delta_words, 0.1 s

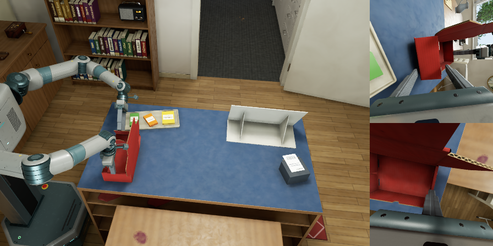R -371 1339 942, -4 100 -1, -2 -1 -100, 0. L -373 1334 1245, -1 57 -82, -1 -82 -57, 93. Base. Camera 1429, 0 72 70, 100 -1 0

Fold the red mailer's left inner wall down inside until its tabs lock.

R down 13 near 2 tipleft 1 L right 1 down 1 near 1 B500500500
